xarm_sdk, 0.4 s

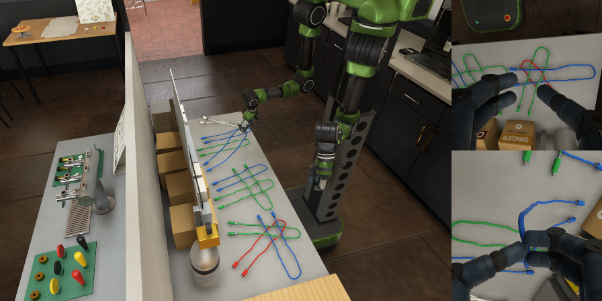R 409 -184 188, 36 6 -93, 79 52 34, 0, tips 0 -8 129, 12 6 131, -12 6 130. L 307 426 352, 0 -18 -98, 20 97 -17, 21, tips 0 20 145, 12 -18 146, -12 -18 146. Base. Camera 844 1095 1229, -18 -73 -66, -96 26 -2
right.set_servo_cartesian([409.3, -184.3, 187.8, 160.2, 8.1, 120.6])
right.set_gripper_position(0)
right.move_thumb(0.0, -8.4, 128.7)
right.move_index(11.5, 5.6, 131.0)
right.move_middle(-11.5, 5.9, 130.4)
left.set_servo_cartesian([307.2, 426.5, 352.2, -170.1, 1.9, 168.8])
left.set_gripper_position(142)
left.move_thumb(0.0, 19.8, 145.2)
left.move_index(11.5, -18.4, 146.2)
left.move_middle(-11.5, -18.4, 146.2)
base.move(0.0, 0.0, 0.0)

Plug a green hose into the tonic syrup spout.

right.set_servo_cartesian([459.5, -177.0, 292.6, 151.7, 20.5, 125.9])
right.move_thumb(0.0, -1.2, 124.4)
right.move_index(11.5, -0.2, 126.9)
right.move_middle(-11.5, -0.3, 126.7)
left.set_servo_cartesian([307.1, 426.6, 352.2, -170.2, 1.9, 168.8])
left.move_thumb(0.0, 20.0, 145.0)
left.move_index(11.5, -18.8, 146.3)
left.move_middle(-11.5, -18.8, 146.3)
base.move(-0.1, 0.0, 0.0)
